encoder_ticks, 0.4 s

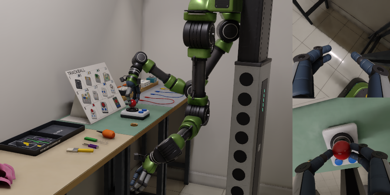R joints -27 22 102 36 -101 131, 511 66 888, 0 0 -100, 1 -100 0, 36, tips 0 -26 144, 12 27 146, -12 26 146. L joints 93 -11 97 49 -101 28, 211 553 659, 44 37 -82, 64 -77 0, 44, tips 0 31 145, 12 -30 147, -12 -30 146. Torso joints 540. Base. Camera -529 1839 1379, 46 -86 -22, -88 -48 2
1746,2300,3213,2459,894,3535,36,0,-26,144,12,27,146,-12,26,146,3102,1923,3146,2604,895,2361,44,0,31,145,12,-30,147,-12,-30,146,540,0,0,2048

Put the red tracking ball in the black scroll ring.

1746,2295,3208,2457,902,3530,20,0,-4,136,12,6,139,-12,6,140,3101,1923,3146,2604,895,2361,44,0,31,145,12,-30,147,-12,-30,146,540,0,0,2048
